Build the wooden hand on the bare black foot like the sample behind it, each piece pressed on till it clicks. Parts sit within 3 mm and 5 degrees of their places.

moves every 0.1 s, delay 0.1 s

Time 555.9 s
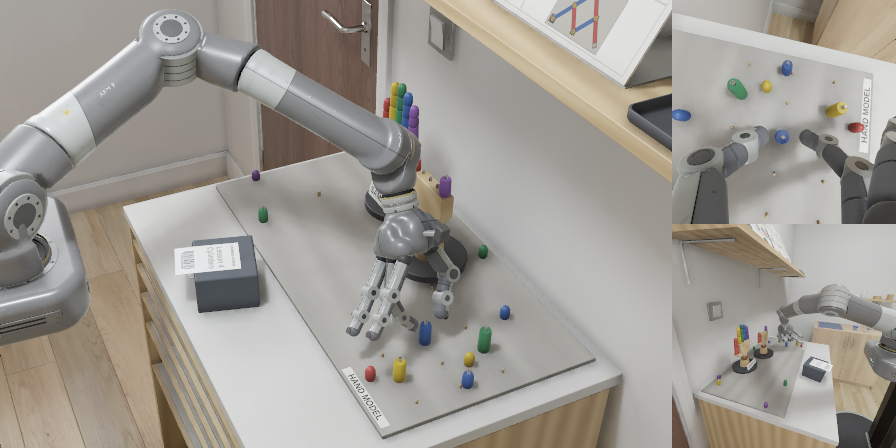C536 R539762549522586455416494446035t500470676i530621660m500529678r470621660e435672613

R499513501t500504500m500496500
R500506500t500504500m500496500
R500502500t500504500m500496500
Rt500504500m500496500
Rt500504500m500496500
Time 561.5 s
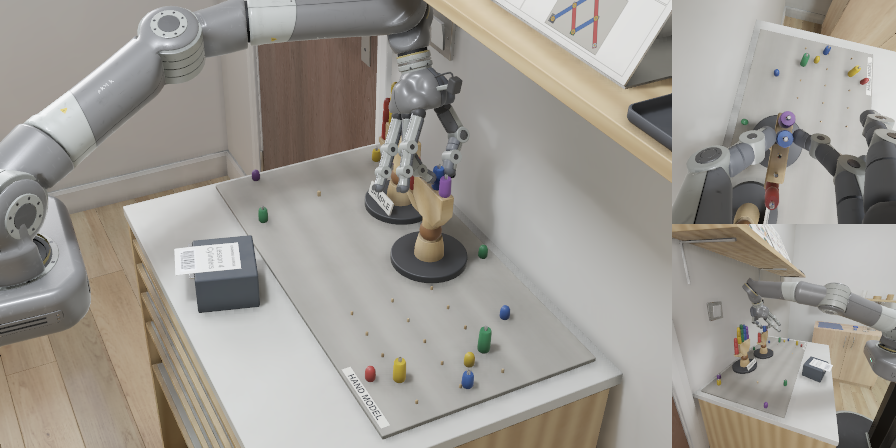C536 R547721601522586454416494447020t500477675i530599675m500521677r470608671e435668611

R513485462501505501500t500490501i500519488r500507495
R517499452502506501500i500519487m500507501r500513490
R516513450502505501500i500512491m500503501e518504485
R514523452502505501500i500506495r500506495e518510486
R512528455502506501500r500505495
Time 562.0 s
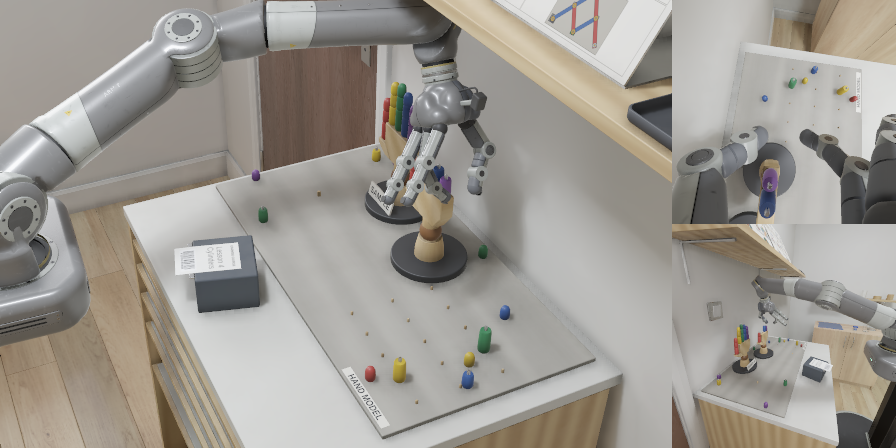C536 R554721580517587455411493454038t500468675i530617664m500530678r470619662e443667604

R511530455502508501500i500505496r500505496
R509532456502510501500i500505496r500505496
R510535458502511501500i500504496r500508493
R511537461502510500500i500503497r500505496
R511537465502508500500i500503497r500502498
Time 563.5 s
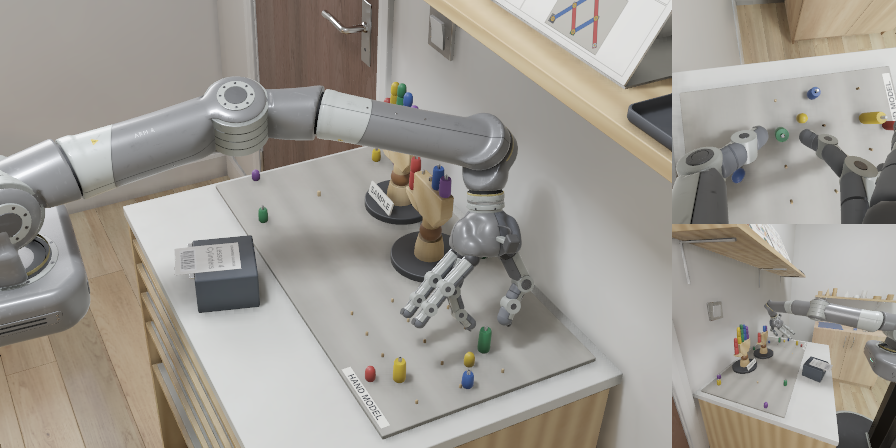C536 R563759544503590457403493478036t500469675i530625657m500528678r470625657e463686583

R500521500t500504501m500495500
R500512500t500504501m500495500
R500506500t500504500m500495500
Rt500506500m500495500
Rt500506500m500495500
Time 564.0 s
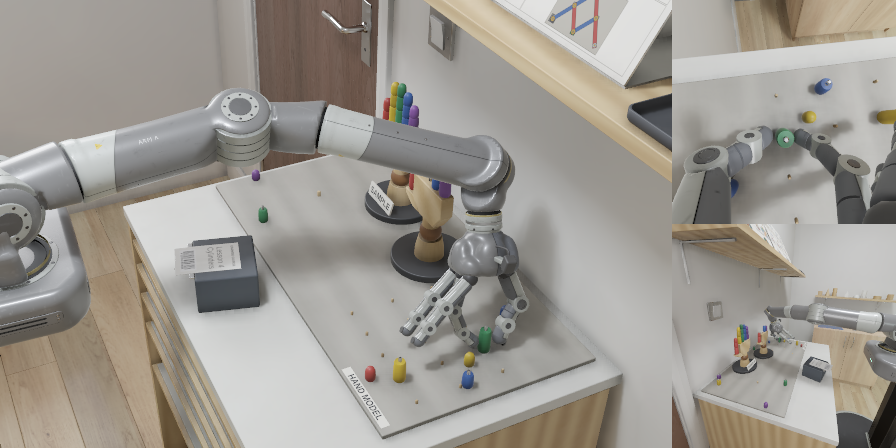C536 R563767544503590457403493478022t500475676i530625657m500520678r470625657e463691583

Rt500505500m500495500
Rt500502500m500498500
Rt500510496i500497503m500483493r500497503
Rt500520491i500493506m500468484r500493506
R500498500t500529486m500458475r500493506
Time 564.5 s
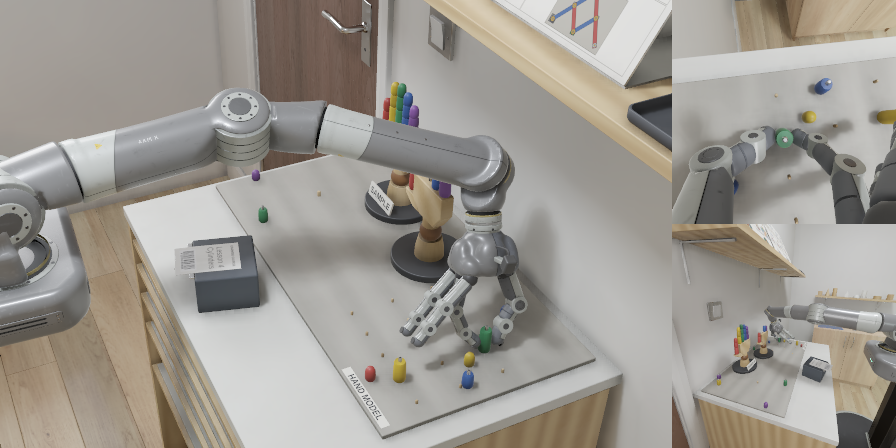C536 R563767544503590457403493478014t500479676i530623659m500517678r470622659e463691583

R499487501i500492506r500492506
R496473502500499500500i500492506m500459476r500492506
R484463508500498500500i500492506r500492506
R471458515500497500500i500492505r500492505e472467538
R463458521500496500500i500492505r500492505
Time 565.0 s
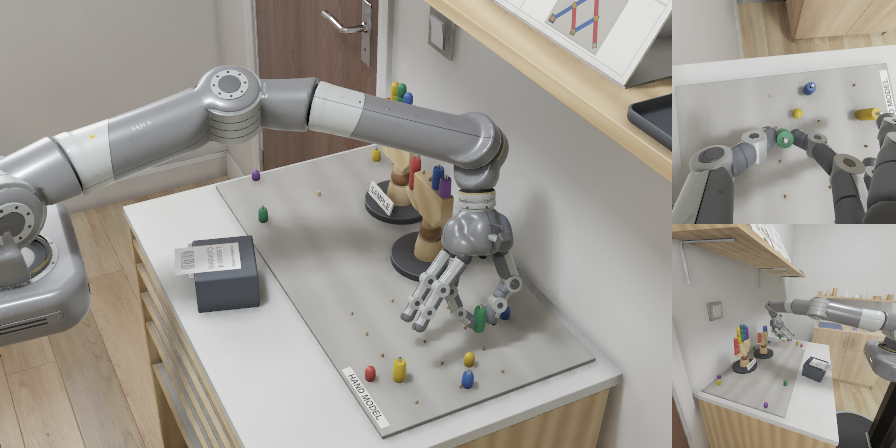C536 R559755546505591458403494476013t500480675i530612667m500516678r470612668e460684588

R460461524499496501500i500492505r500492505
R461465527499495501500i500492505r500492505
R463468532500494501500i500492505
R466470538499493501500
R470473543499493501500
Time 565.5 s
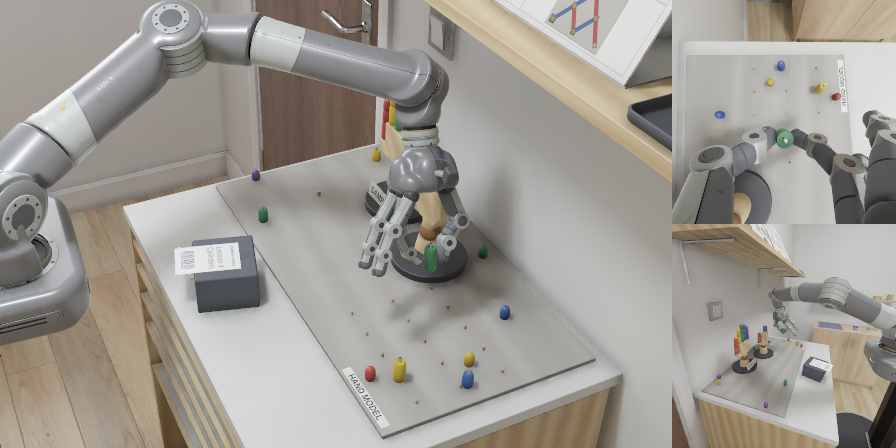C536 R538735562510591459406494465013t500480675i530600674m500516678r470600674e437665608

R476475548499494501500
R481476550500495501500i500500499
R486476552500496501500
R492476552500496501500
R504478552500495501500i500497501
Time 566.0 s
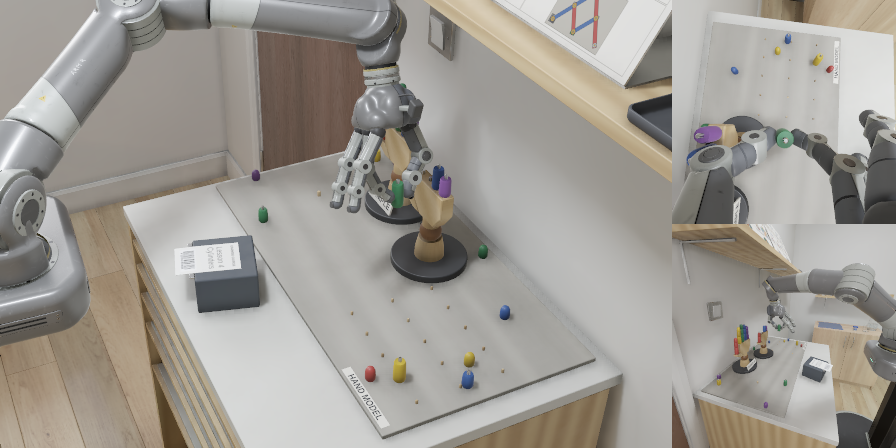C536 R527721589514590460411494455013t500480675i530598675m500516678r470600675e419657617

R516482549500494501500
R530494535500495501500
R539505522500495500500
R533514510
R519519503501498500500
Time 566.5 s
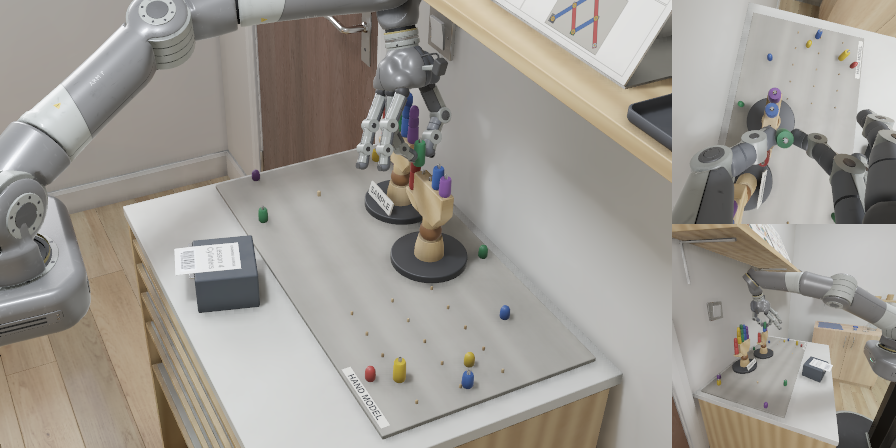C536 R541718609517590460415492447013t500480675i530595676m500516678r470600675e434665610

R508514501
R503506500
hold
hold
R501501498
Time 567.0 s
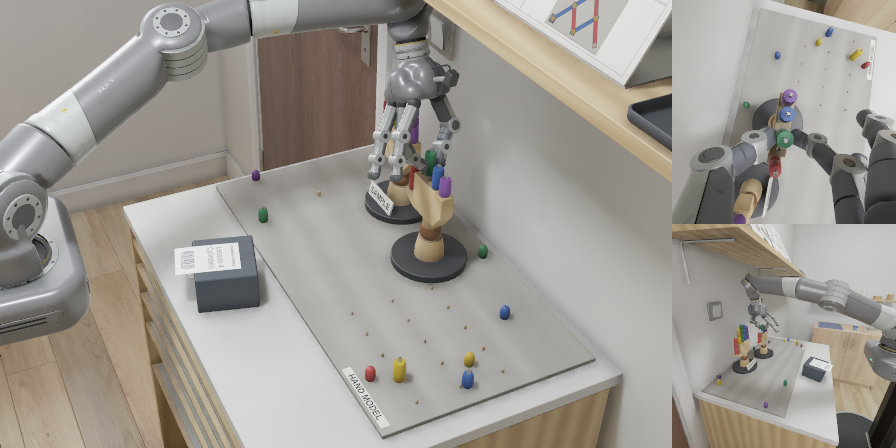C536 R543722609517590461416493446013t500480675i530595676m500516678r470600675e436667610

R502502496
R501503496
R500505499
R500505500
R500505500
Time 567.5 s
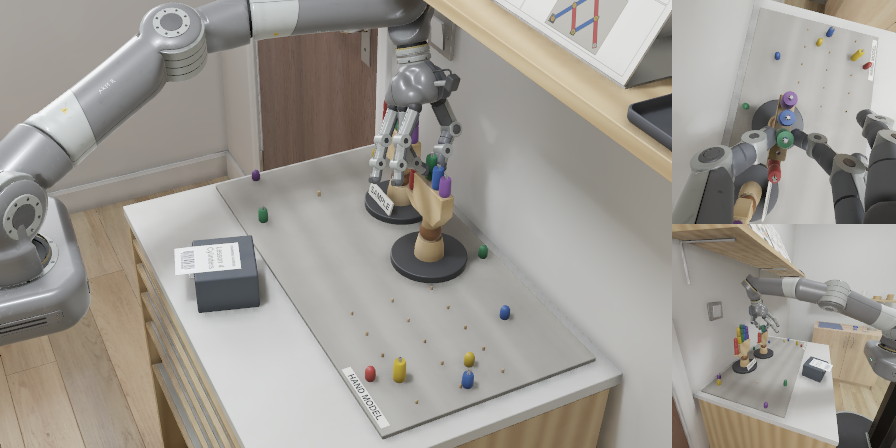C536 R544724608517590461416493446013t500480675i530595676m500516678r470600675e436667610

hold
hold
hold
R500504500
R500507500
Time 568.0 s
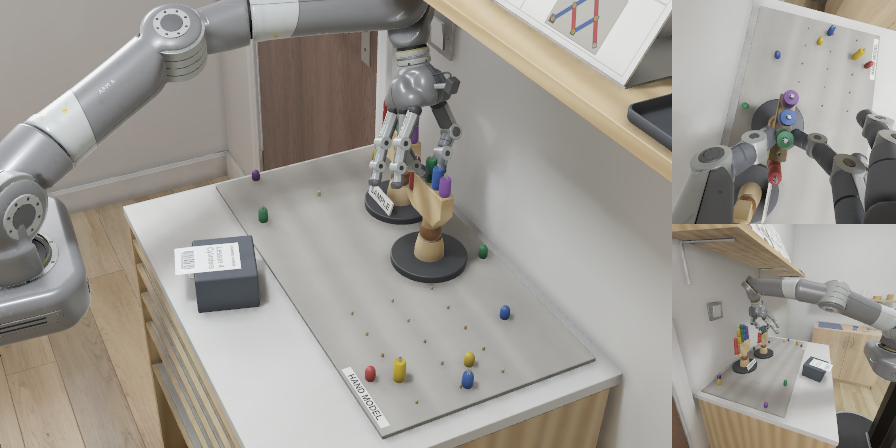C536 R544725608517590461416493446013t500480675i530595676m500517678r470600675e436668610

R500510500
R500513500
R500513500
hold
R500512499501500501500
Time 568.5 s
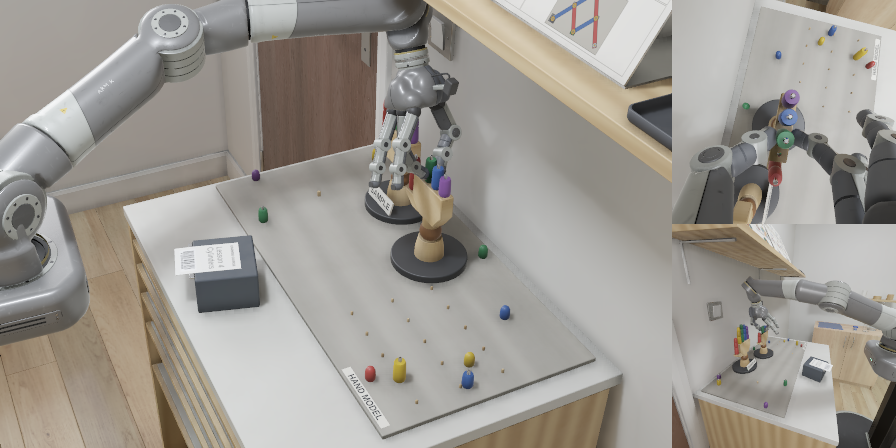C536 R544725608518590461416494446013t500481675i530595676m500517677r470600675e436668611

hold
hold
R500506500500500501500t500521491m500467484
R500500500t500507498m500488496
R500499500t500499500m500501500
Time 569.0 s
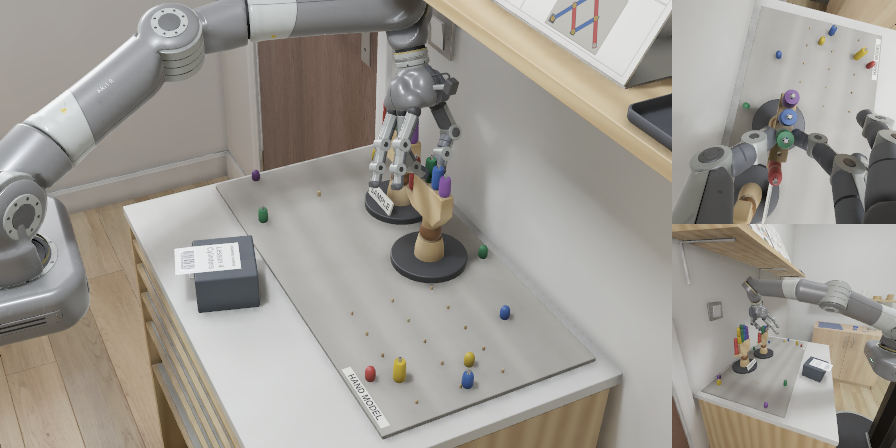C536 R544725608518590461416494446013t500480675i530595676m500517678r470600675e435668611

R500498499t500498500m500502500
R501487498t500497499m500502499
R503476494t500497499m500503499
R511476478500499500500t500491500i500514493m500510500r500512492
R521485461501498501500t500493501i500520489m500509501r500518488
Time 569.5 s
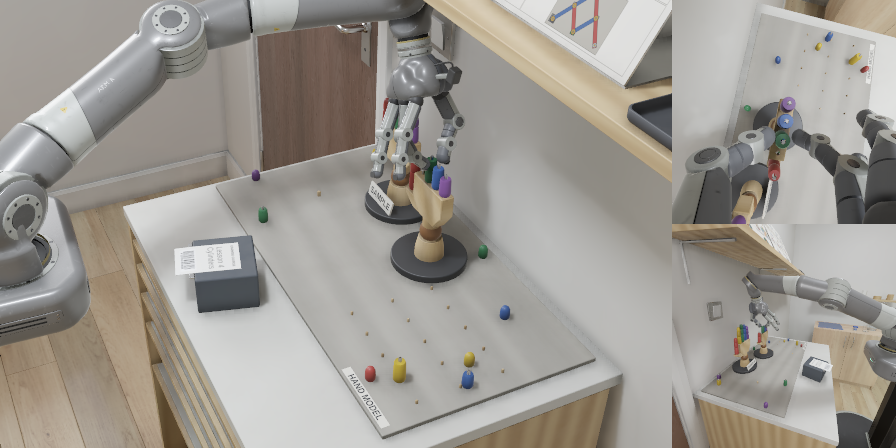C536 R546717604518590461416493445024t500475675i530597675m500522677r470601674e438664607

R525495449502497501500i500522486r500519487
R520504446502496501500i500515489r500514489
R503510449502497501500i500511491r500509493e496489497
R488514452502498501500t500499500i500507494
R477517455501498500500r500503497
